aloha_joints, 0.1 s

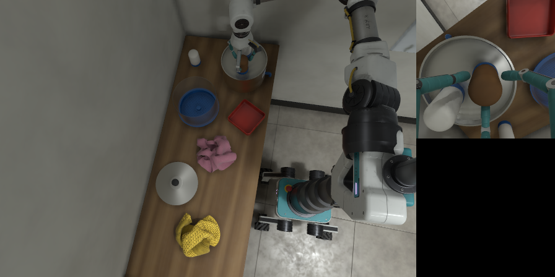R joints 29 90 -35 99 -91 84 167, 399 -503 197, 0 0 -100, 92 38 0, 57, tips 0 -35 200, 30 18 199, -30 17 199. Torso joints 443. Base. Camera 325 131 1276, 15 -25 -96, -98 -13 -12
[0.506, 1.572, -0.607, 1.733, -1.593, 1.464, 2.910, 0.32, 0.000, -0.035, 0.200, 0.030, 0.018, 0.199, -0.030, 0.017, 0.199, 0.443, 0.000, 0.000, 0.000]

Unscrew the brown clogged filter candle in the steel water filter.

[0.505, 1.574, -0.607, 1.734, -1.592, 1.463, 2.909, 0.27, 0.000, -0.029, 0.200, 0.026, 0.016, 0.199, -0.026, 0.015, 0.199, 0.443, 0.000, 0.000, 0.000]
